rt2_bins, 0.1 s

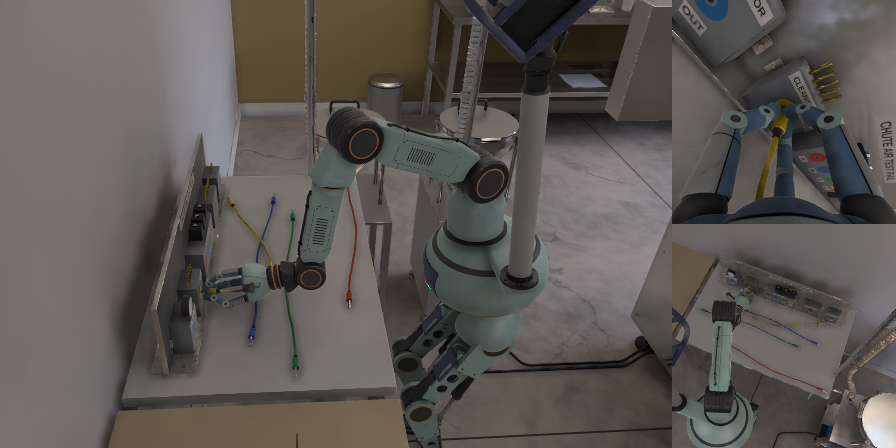R 642 155 905, 98 0 -21, 11 -86 49, 8, tips 0 -12 147, 9 4 146, -12 8 148. Base. Camera 437 1266 1856, -7 -82 -57, -100 7 2

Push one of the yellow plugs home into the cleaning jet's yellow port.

0 128 128 128 128 128 128 255 128 122 131 134 130 131 120 134 134 128 128 128
